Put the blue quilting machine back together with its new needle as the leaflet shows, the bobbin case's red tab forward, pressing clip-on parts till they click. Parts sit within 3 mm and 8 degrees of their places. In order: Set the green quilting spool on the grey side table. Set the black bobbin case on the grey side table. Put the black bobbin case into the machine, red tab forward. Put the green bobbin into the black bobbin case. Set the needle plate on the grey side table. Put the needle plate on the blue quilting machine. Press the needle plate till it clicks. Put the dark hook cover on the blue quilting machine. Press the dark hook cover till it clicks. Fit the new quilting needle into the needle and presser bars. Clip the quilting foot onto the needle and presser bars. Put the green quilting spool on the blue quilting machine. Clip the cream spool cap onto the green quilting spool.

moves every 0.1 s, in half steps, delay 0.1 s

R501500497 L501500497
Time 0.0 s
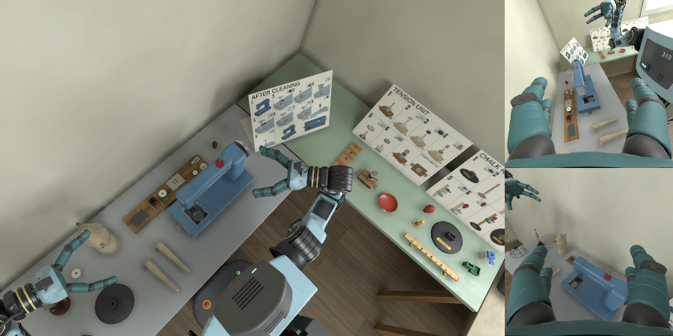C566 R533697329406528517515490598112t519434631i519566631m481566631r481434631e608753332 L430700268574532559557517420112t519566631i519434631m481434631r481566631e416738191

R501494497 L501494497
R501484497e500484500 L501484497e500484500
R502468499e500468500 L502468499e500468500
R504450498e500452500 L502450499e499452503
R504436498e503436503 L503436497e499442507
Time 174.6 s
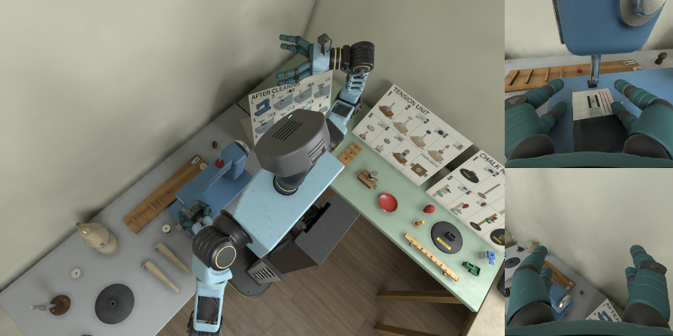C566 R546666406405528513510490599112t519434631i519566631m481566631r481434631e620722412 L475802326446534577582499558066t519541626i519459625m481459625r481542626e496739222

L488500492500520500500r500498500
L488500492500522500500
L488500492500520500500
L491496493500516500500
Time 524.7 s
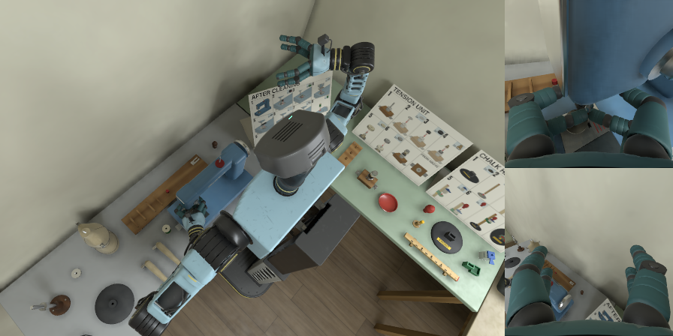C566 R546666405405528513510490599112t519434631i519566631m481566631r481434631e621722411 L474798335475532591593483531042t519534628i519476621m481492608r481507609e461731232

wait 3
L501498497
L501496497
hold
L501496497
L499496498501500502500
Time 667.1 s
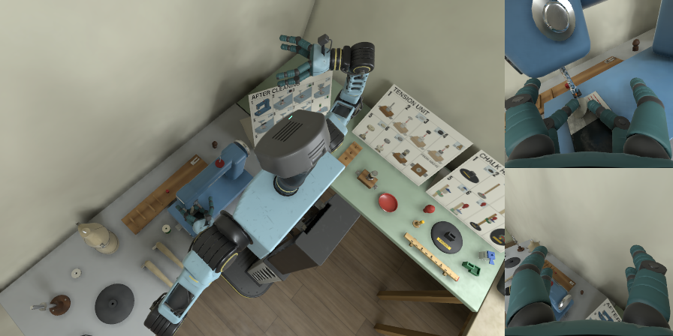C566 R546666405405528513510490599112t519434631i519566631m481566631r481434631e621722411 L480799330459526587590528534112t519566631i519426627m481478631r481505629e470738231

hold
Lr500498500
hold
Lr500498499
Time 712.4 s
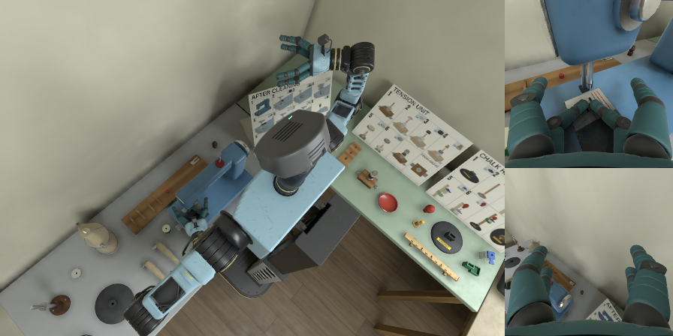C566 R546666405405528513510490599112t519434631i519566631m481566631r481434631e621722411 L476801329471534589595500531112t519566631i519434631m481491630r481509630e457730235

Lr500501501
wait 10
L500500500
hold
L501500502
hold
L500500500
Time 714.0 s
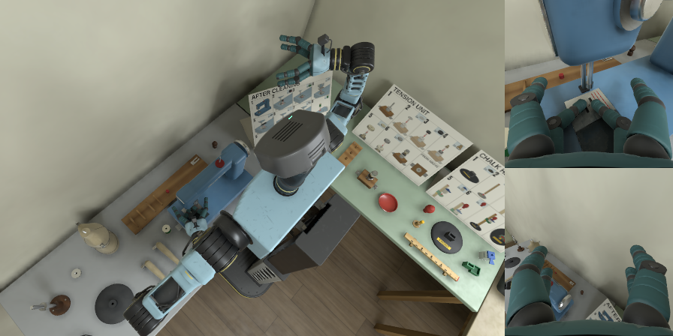C566 R546666405405528513510490599112t519434631i519566631m481566631r481434631e621722411 L476801329471534589595500531112t519566631i519434631m481489631r481511631e457730235

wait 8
Lm500503499r500497499
hold
hold
Lm500503500r500497500
hold
Lr500497500
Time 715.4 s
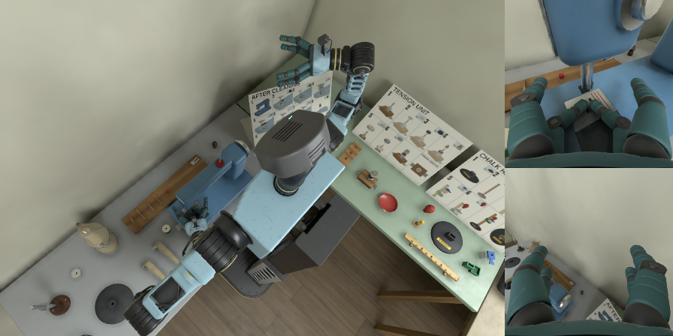C566 R546666405405528513510490599112t519434631i519566631m481566631r481434631e621722411 L476801329471534589595500531112t519566631i519434631m481492630r481508630e457731236

Lm500503499r500497499
Lm500504498r500496498
Lm500505498r500495498
hold
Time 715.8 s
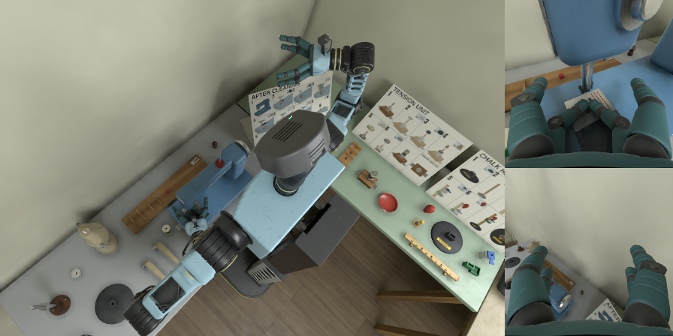C566 R546666405405528513510490599112t519434631i519566631m481566631r481434631e621722411 L476801329471534589595500531112t519566631i519434631m481492631r481508631e457731236

hold
hold
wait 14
L501500497
hold
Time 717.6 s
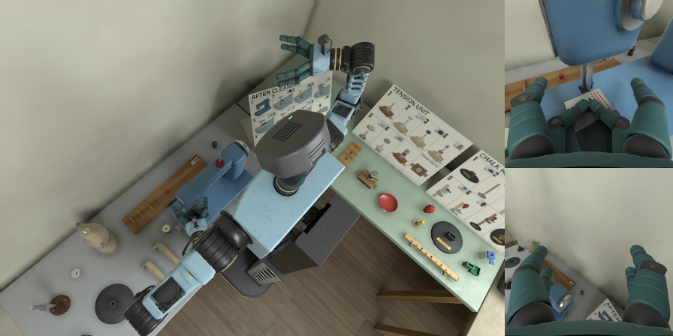C566 R546666405405528513510490599112t519434631i519566631m481566631r481434631e621722411 L476801329471534589595500531112t519566631i519434631m481493630r481507631e457731236

Le495498504
L501500497
hold
L501500497
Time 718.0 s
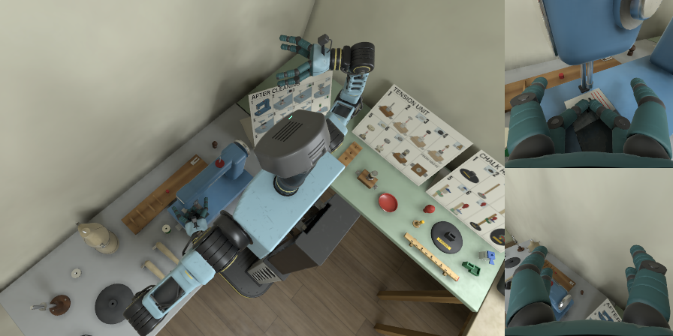C566 R546666405405528513510490599112t519434631i519566631m481566631r481434631e620722411 L476801329471534589595500531112t519566631i519434631m481493630r481508631e457730236

hold
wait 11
L501496497
L500494496
L502492495
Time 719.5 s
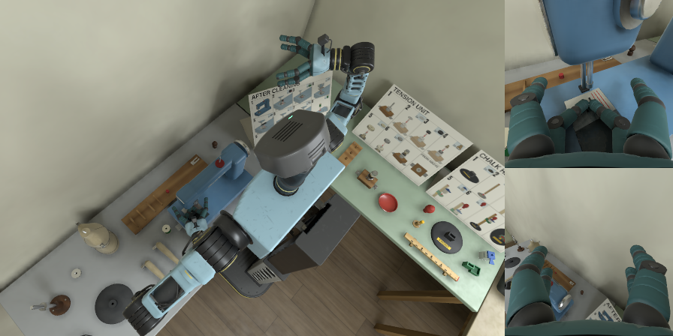C566 R546666405405528513510490599112t519434631i519566631m481566631r481434631e620722411 L476801329471534589595500531112t519566631i519434631m481493630r481508631e457730236

L502492495
L502492495
L500492496
L500490496
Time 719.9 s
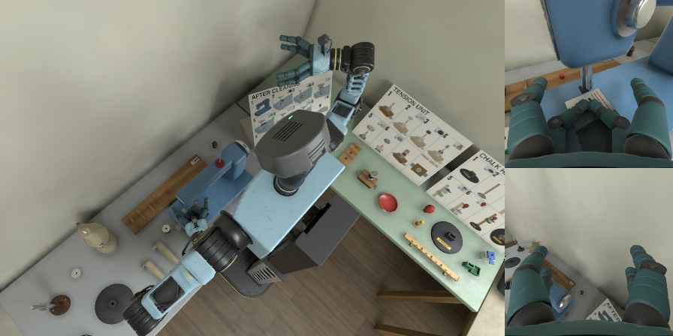C566 R546666405405528513510490599112t519434631i519566631m481566631r481434631e620722411 L476800328471534589595500531112t519566631i519434631m481493630r481507631e457729235

L500490496
L502490495
L503492497
hold
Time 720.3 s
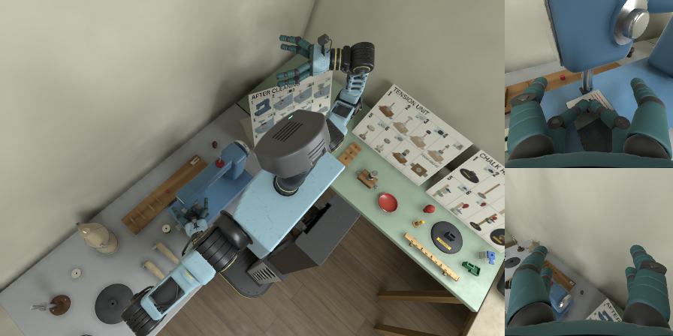C566 R546666405405528513510490599112t519434631i519566631m481566631r481434631e620722411 L476798328471534589595500531112t519566631i519434631m481493630r481507631e456728235

hold
hold
hold
hold
hold
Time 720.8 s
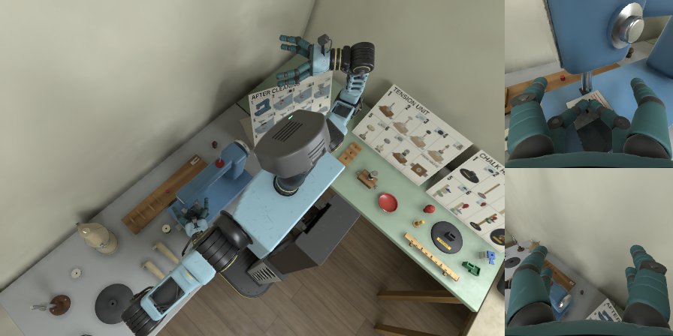C566 R546666405405528513510490599112t519434631i519566631m481566631r481434631e620722411 L476798328471534589595500531112t519566631i519434631m481493630r481507631e456728235

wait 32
L499500498507500501500
L501500497513500505500
L500500496520500507500
L501500497523500508500
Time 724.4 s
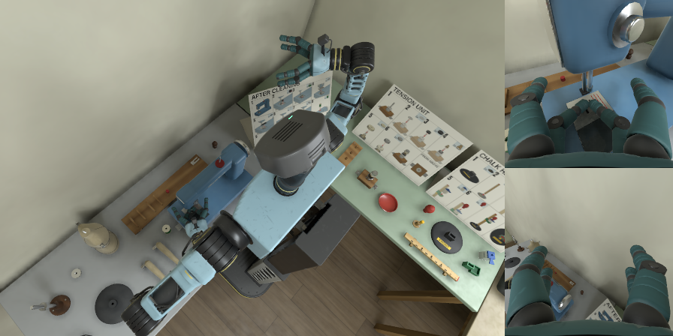C566 R546666405405528513510490599112t519434631i519566631m481566631r481434631e620722411 L476798328470530591595500531112t519566631i519434631m481493630r481507631e457729235

L501500497523500508500
L501500497522500506500
L501502497522500506500
L503502497522500506500
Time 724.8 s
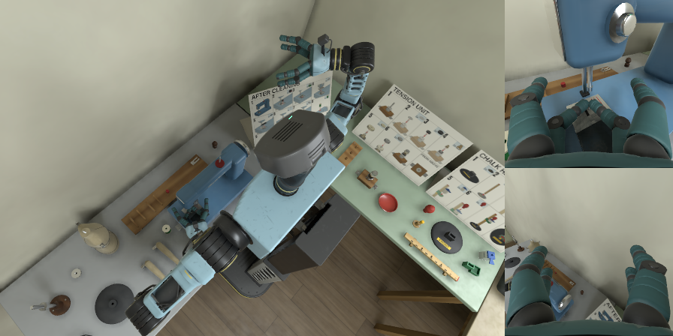C566 R546666405405528513510490599112t519434631i519566631m481566631r481434631e620722411 L476798328469519593595500531112t519566631i519434631m481493630r481507631e458732236

hold
hold
hold
L500500500501500502500
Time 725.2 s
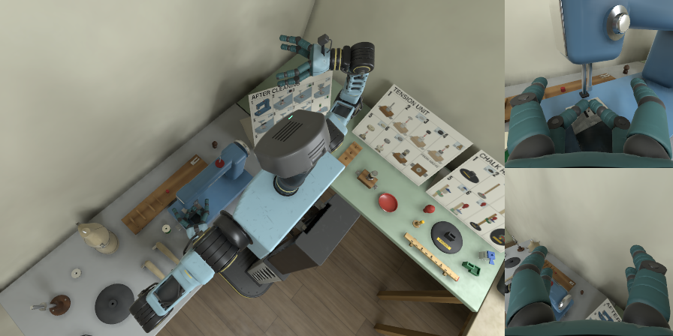C566 R546666405405528513510490599112t519434631i519566631m481566631r481434631e620722411 L476798327469509595595499531112t519566631i519434631m481493630r481507631e460735238

hold
hold
hold
hold
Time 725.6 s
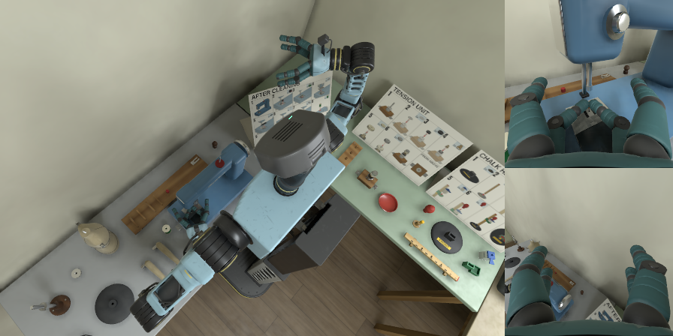C566 R546666405405528513510490599112t519434631i519566631m481566631r481434631e620722411 L476798327469509595595500531112t519566631i519434631m481493630r481507631e460735238

hold
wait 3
L501494497
L502488495
L502484495
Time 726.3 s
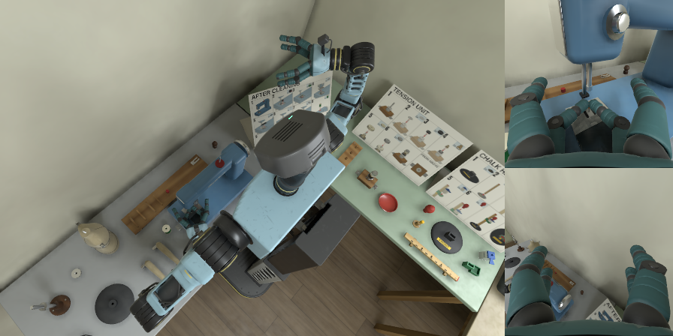C566 R546666405405528513510490599112t519434631i519566631m481566631r481434631e620722411 L476797327469509595595500531112t519566631i519434631m481493630r481507631e460735238

L501484493
L501484493
L501484493
L501484493499500498500
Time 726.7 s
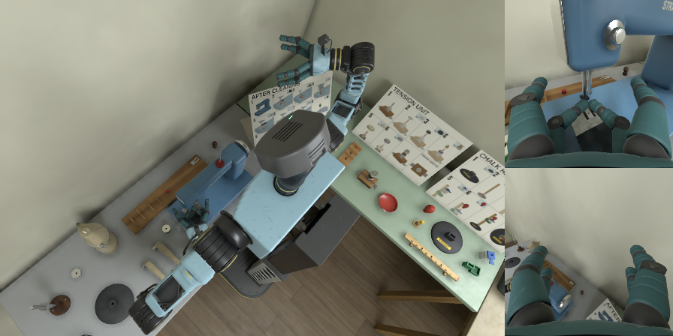C566 R546666405405528513510490599112t519434631i519566631m481566631r481434631e620722411 L476795326469509595595500531112t519566631i519434631m481493630r481507631e459733236

L503484492497500499500
L504486488490500497500
L507486484485500495500
L508488477477500492500
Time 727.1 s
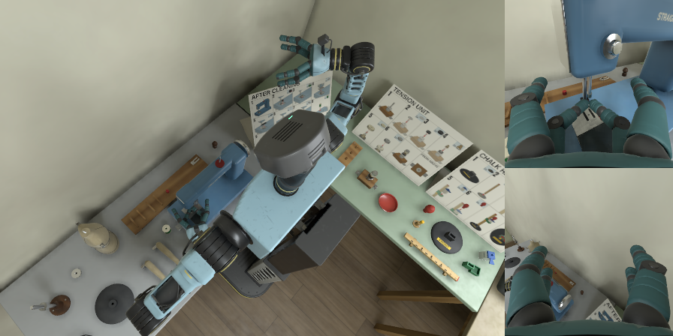C566 R546666405405528513510490599112t519434631i519566631m481566631r481434631e620722411 L477792325469512594595500531112t519566631i519434631m481493630r481507631e458730234

L510490472475500491500
L511490468472500490500
L512490465472500490500
L512492467477500492500
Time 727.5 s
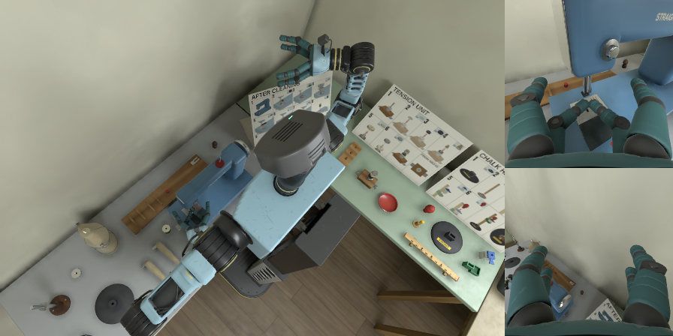C566 R546666405405528513510490599112t519434631i519566631m481566631r481434631e620722411 L478791322469525592595500532112t519566631i519434631m481493630r481507631e457725231

L512494471483502494500
L507496480
L504498488495500498500
hold
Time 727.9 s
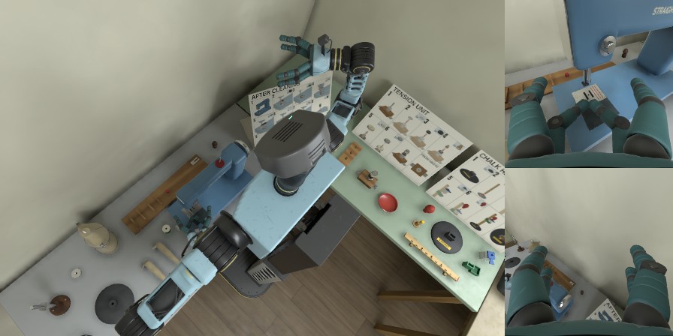C566 R546666405405528513510490599112t519434631i519566631m481566631r481434631e620722411 L480790317471537589595500531112t519566631i519434631m481493630r481507631e456718228

hold
L500500500
hold
hold
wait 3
